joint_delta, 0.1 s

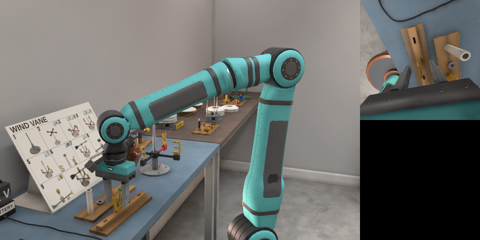R joints -47 -12 122 0 70 133, 375 334 862, 1 0 -100, 100 6 1, 48. Camera -247 1070 1340, 47 -85 -24, -88 -48 -1

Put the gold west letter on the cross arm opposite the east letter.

R500500502499497500500
